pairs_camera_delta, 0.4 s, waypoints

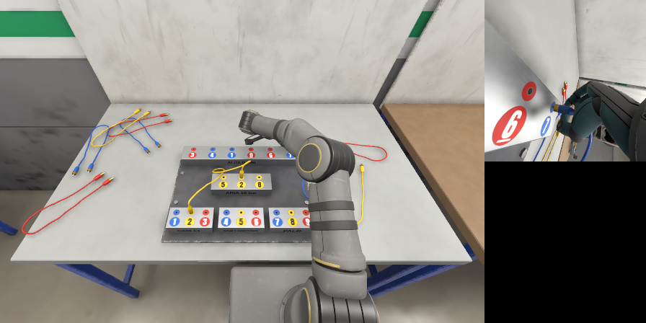R 187 -53 813, 61 73 31, 51 -66 55, 0, tips 11 30 88, 15 48 92, 5 39 52. Base. Head 0 50. Camera 651, 0 -64 -77

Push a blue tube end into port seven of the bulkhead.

position x=-2 y=+5 z=+5 rotation rx=-0.9 ry=-0.4 rz=-0.1 grip=-1 thumb thumb_x=+7 thumb_y=+25 thumb_z=-17 index index_x=+7 index_y=-26 index_z=-22 middle middle_x=+0 middle_y=-1 middle_z=+1 | base forward=+0 left=+0 turn_left=+0.0
